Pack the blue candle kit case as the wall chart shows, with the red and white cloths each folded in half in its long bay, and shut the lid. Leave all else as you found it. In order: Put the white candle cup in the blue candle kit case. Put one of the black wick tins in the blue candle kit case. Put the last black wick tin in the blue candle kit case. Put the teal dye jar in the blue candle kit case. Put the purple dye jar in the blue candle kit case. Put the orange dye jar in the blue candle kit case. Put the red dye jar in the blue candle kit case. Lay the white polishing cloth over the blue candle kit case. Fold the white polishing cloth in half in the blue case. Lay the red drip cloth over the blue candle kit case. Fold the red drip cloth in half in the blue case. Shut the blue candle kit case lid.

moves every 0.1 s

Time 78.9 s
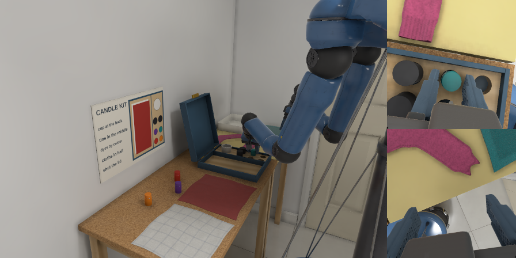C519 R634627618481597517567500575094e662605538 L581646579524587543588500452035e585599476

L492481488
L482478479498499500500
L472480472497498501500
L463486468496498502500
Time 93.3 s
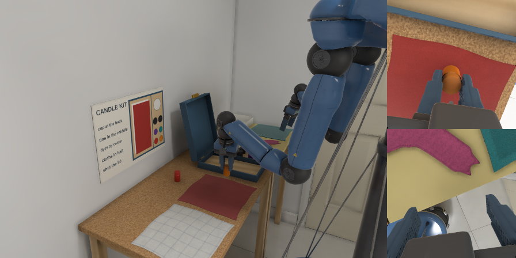C519 R634627618481597517567500574094e662605538 L537638514507599515589501455027e585606450

L542499536500501499500
L540498539
L539498541
L538498542501501500500
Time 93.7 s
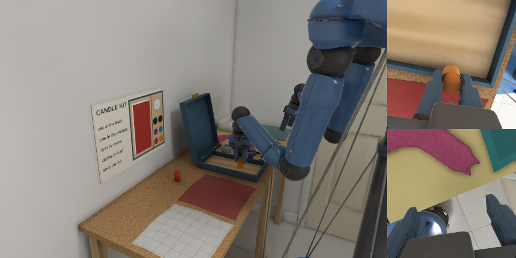C519 R634627618481597517567500574094e662605538 L557638533508599515589500454027e586605455

L537498542
L537497542500501499500
L537497542500501499500
L537497542501501500500
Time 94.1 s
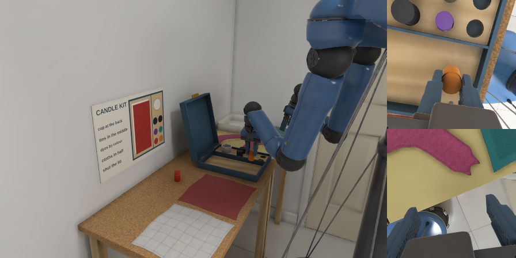C519 R634627618481597517567500574094e662605538 L573637551508599515588500453027e587603467

L537497542501501500500
L537498541
L535500538
L530503534500501499500
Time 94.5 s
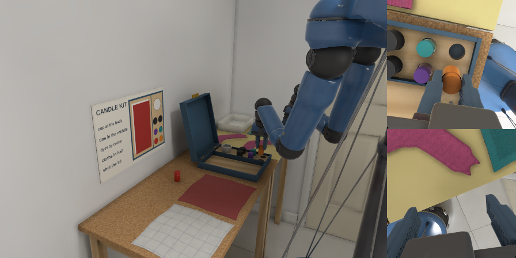C519 R634627618481597517567500574094e662605538 L589637568508599515588500452027e590598480

L519508523
L508512510501500500500
L502509502
L500503500
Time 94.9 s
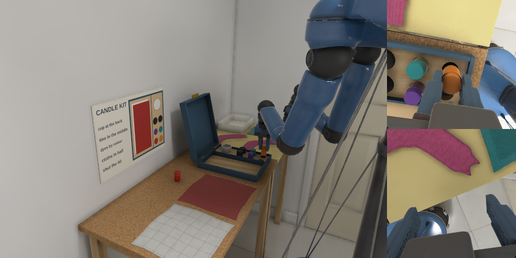C519 R634627618481597517567500575094e662605538 L592641572508598515588500452027e592596485

hold
hold
L499504501
L499509501
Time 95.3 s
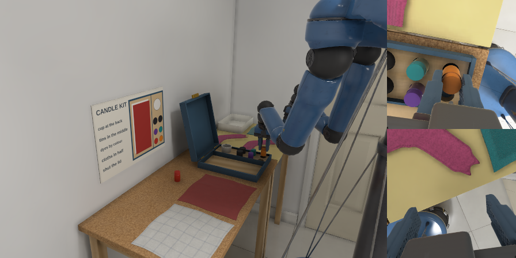C519 R634627618481597517567500575094e662605538 L592642573508598515588500452027e591596485

L499513500
L500514499
L500511499
L500506500500500500510
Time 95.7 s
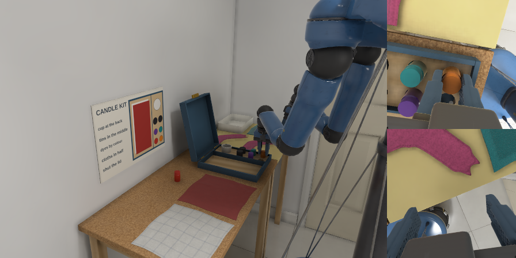C519 R634627618481597517567500575094e662605538 L592647573508598515588500452027e591596484

L500502500500500500508
hold
hold
hold
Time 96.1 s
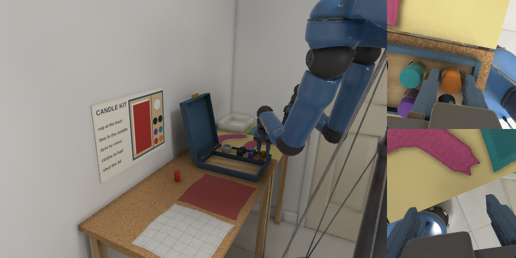C519 R634627618481597517567500575094e662605538 L592647573508598515588500452035e591596484

hold
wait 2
L498489498
L493479494
L479477488
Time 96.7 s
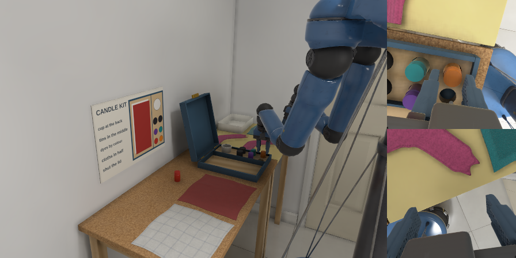C519 R634627618481597517567500575094e662605538 L591643572508598515588500452035e591596484

L465481482
L456489479500499500500
L452496478
L450499477
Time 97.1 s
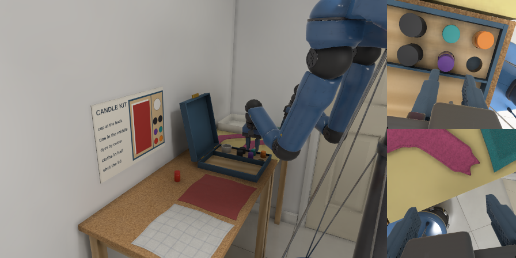C519 R634627618481597517567500575094e662605538 L575638564508598516588500452035e585599478

L451499477
L451500477499499500500
L451500477
L451500477500499501500
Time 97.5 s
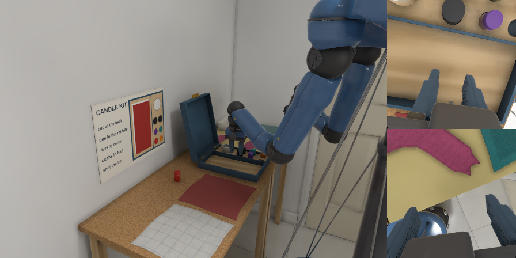C519 R634627618481597517567500575094e662605538 L551637553509598515588499453035e579599473

L451500477
L451500477500499500500
L451499477
L451500477
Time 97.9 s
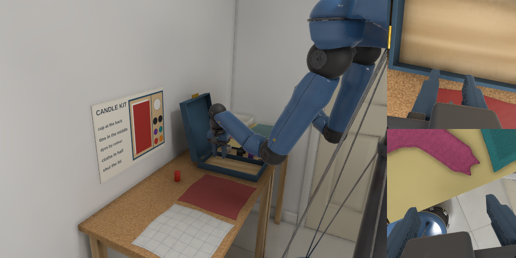C519 R634627618481597517567500575094e662605538 L529637542509598516589499454035e571599471

L450500478500499501500
L450499478
L451500477
L451501477
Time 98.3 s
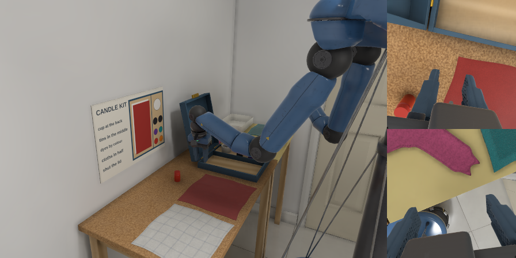C519 R634627618481597517567500575094e662605538 L507637532508598516589500455035e561595470

L452501477499499500512
L453503478
L457505480500499501500
L469505485
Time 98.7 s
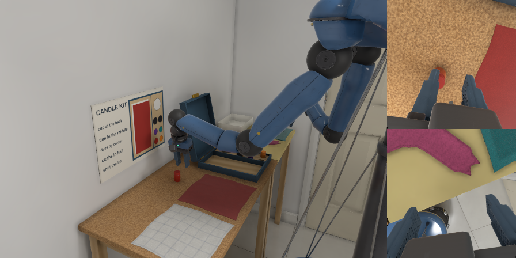C519 R634627618481597517567500575094e662605538 L487639522508598516590499456037e549590470

L481504491
L492503496
hold
hold
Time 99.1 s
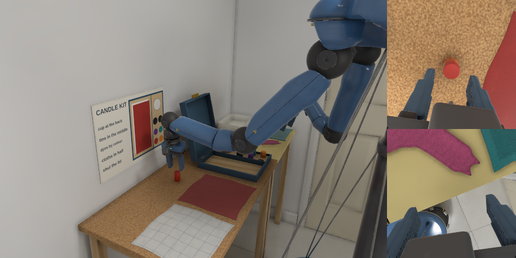C519 R634627618481597517567500575094e662605538 L482640520508598516590500456047e546588470

hold
hold
hold
L500509502
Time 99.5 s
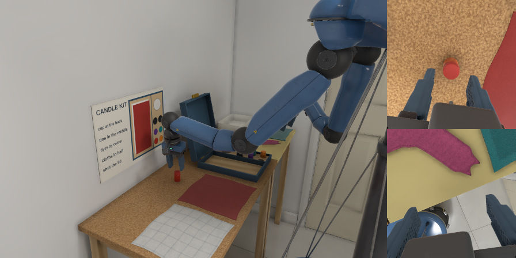C519 R634627618481597517567500575094e662605538 L482641520508598516590500456047e546588470

L501518503
L502518502
L501514502500500500473
L500510501
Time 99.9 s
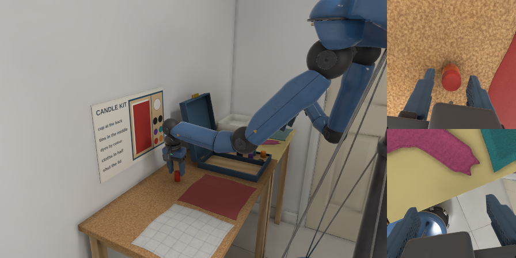C519 R634627618481597517567500575094e662605538 L482648521508598515590500456047e546588470

L500505501
hold
hold
hold
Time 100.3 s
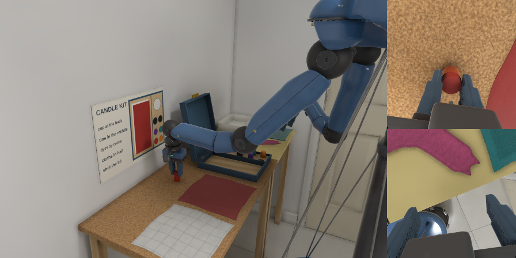C519 R634627618481597517567500575094e662605538 L482649521508598516590500456027e546587470

hold
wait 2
L503490500500500500490
L507480503500499500500
L520478510500497500500
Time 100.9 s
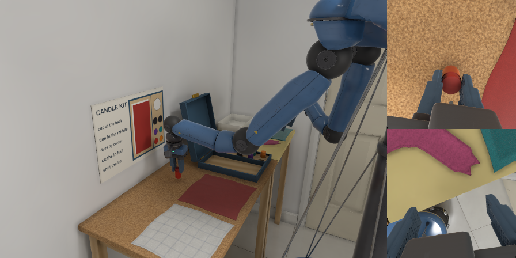C519 R634627618481597517567500575094e662605538 L484644522507598516590500457027e547588470

L534482517500495500500
L543487520500494500500
L546492521500493499500
L547495521500493499500
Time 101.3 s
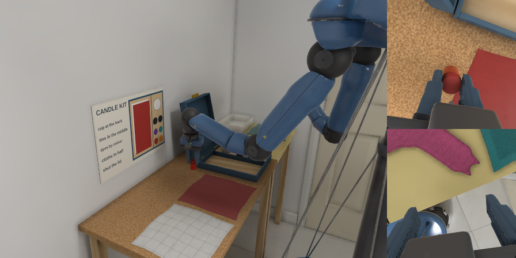C519 R634627618481597517567500574094e662605538 L501639530506599516594500465027e558594470

L548497520500494499500
L549497519500495499500
L549498518500495500500
L549498517500494500500
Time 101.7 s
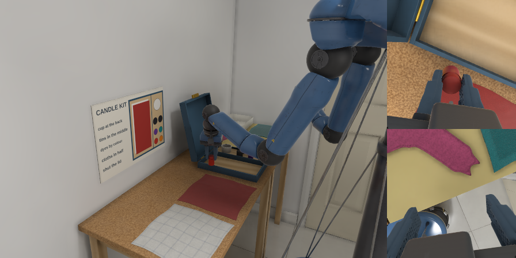C519 R634627618481597517567500575094e662605538 L525638540504599516597500475027e570599470

L549498517500494500500
L548498518501494499500
L548498517501494499500
L548497517500494500500
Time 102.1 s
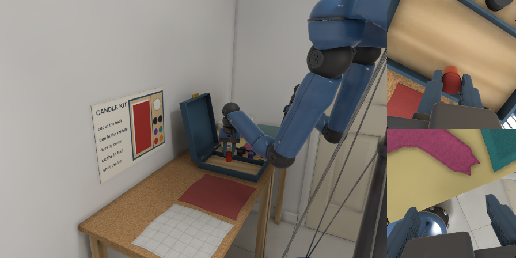C519 R634627618481597517567500575094e662605538 L546637548502598517599500484027e579601469

L549498517500494500500
L549498518500494499500
L548498518500494499500
L548497518500494499500
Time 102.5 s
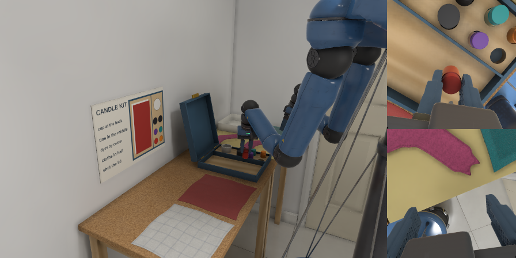C519 R634627618481597517567500574094e662605538 L568636556501599517600500494027e585601471

L548498517500494500500
L544501515500495500500
L538505513501495499500
L524509509
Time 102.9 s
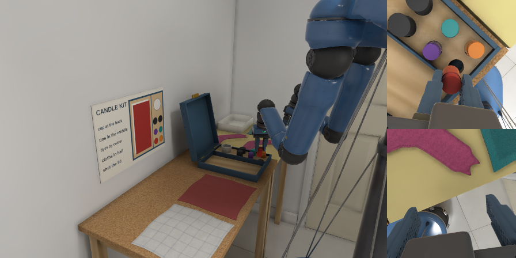C519 R634627618481597517567500574094e662605538 L586637562500598517600500502027e591600475

L510512504
L502508501500500500500
L500503499
hold
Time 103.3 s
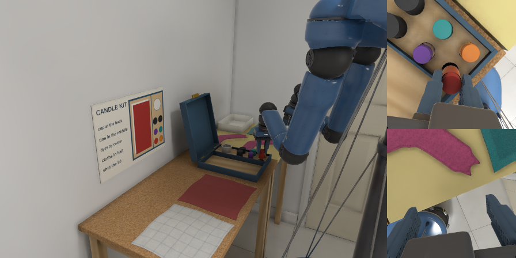C519 R634627618481597517567500575094e662605538 L587640563500598517600500502027e592600475

hold
L500503500
L499509500
L499513500
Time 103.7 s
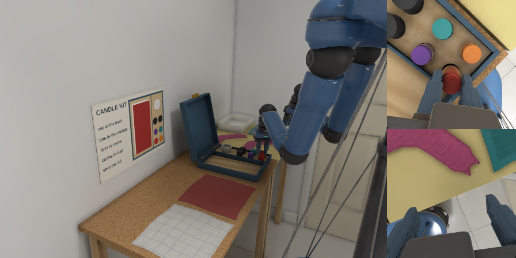C519 R634627618481597517567500575094e662605538 L587643563500598517600500502027e592600474

L500513500
L500510500
L500506499500500500510
L500502500500500500508
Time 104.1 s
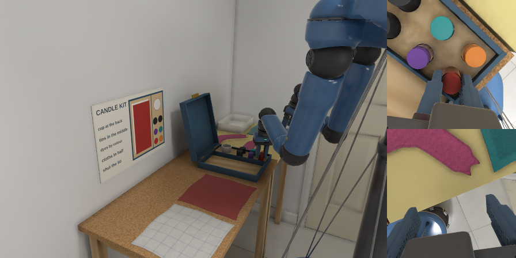C519 R634627618481597517567500575094e662605538 L587647563500598517600500502027e592601473

hold
hold
hold
hold
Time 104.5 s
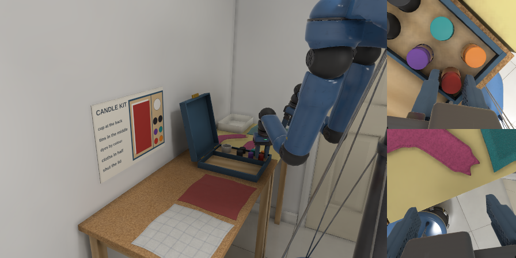C519 R634627618481597517567500575094e662605538 L587647563500598517600500502035e592601474

hold
hold
R494500493500497499460 L499490496
R487500484500494499460 L497480493500499500500
R480501476500492499460 L492479488500493499500
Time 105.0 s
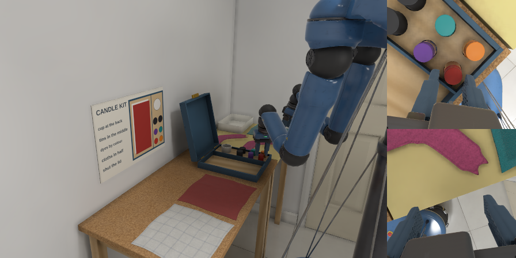C519 R630627613481597516562499578080e661605536 L586641561499598517600500504035e592601473

R475503470500490498461 L488484483499487499500
R472504468500489498500 L484489480499484499500
R472505467500488498500 L480494478499482498500
R472505467500488498500 L476498473499482498500
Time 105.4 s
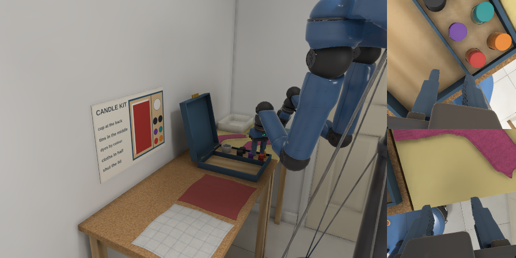C519 R618629599482597513548497588049e662606528 L578637551498599516596497529035e590603467

R472505468500488498500 L472498469499482499500
R472504468500488498500 L469499466500482499500
R472504468500488499500 L469500465500483499500
R472505467499488499500 L471500466499483499500
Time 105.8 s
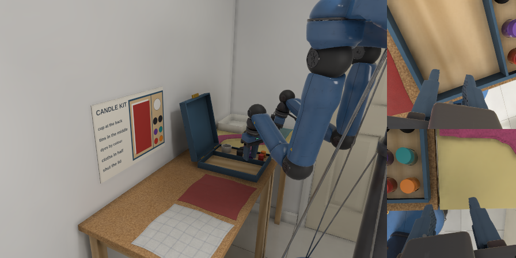C519 R606631585483598511531495595048e663607524 L565637536496599515585496553035e589605457

R472505467499488498500 L473500469499482498500
R472504468500488498500 L474500471499482498500
R471504468500488498500 L474500471499482499500
R471505468500488498500 L474500471499482499500
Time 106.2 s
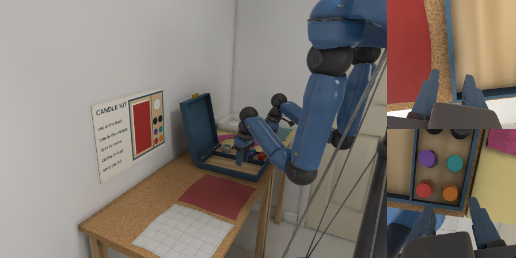C519 R593633570485599508513494599048e663607524 L553637523495599513567494574035e590606449

R472505468499488498500 L474500470499482499500
R472504468499489499500 L474499471499482499500
R472504468500489499500 L475500471499482499500
R473504468500488498500 L475500471499482499500
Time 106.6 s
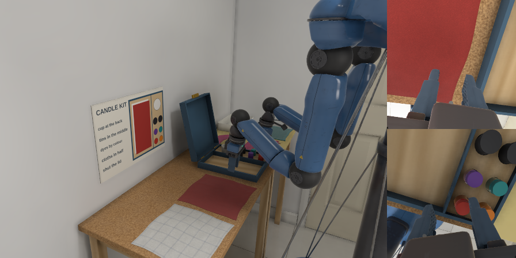C519 R581636556487599505495494600048e658606525 L542637510494599510544493590035e591607445

R472504468499488498500 L474500470499482499500
R472505468499488498500 L474500470499481498500
R472505468500488498500 L474500470499481498500
R472504468500488498500 L474500471499482499500
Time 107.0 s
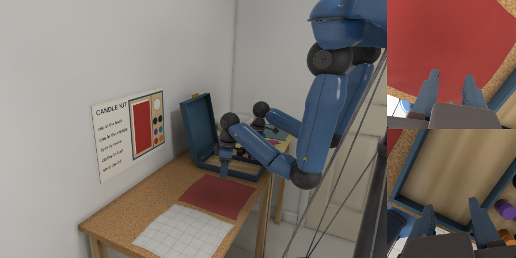C519 R568638542490599503477494597048e650605525 L530637497494600508516493598035e591607444

R472504468500488499500 L475500471499482499500
R472504468500488499500 L475500471499482500500
R473504468499488498500 L475500471500482501500
R472504468499488498500 L474500470500482500500
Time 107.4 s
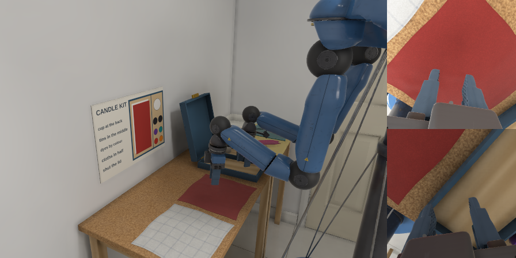C519 R556640528492600501459496591048e639603523 L519637484493600506489493599035e589607444

R472504468500488498500 L474499470500482500500
R472504468500489498500 L474499470500482500500
R472504468500489498500 L474500470500482501500
R473504468500488498500 L472501468499482499500
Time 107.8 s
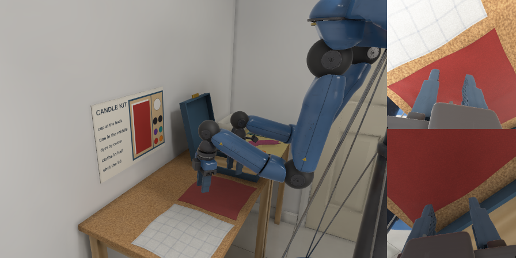C519 R544642513496600501444497583048e626598519 L508637470492600504462493592035e585606444

R473504468500488499500 L471503467498482497500
R472504468499488499500 L472505469498482496500
R472504469499488498500 L475507472499482495513
R474504471500489498500 L479509475499482496500
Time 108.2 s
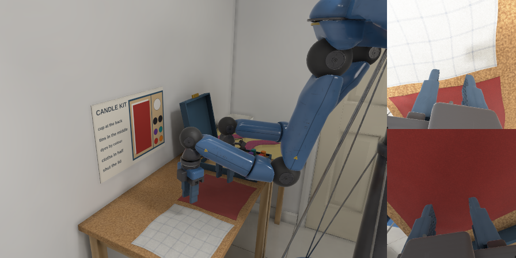C519 R532644499499600500429499571048e613590513 L496640457499600501438498578035e574604444

R478503474500491499500 L482511478499483498500
R485502482500494500500 L487511484499486500500
R491501489500496500500 L491509490499489500500
L496505495
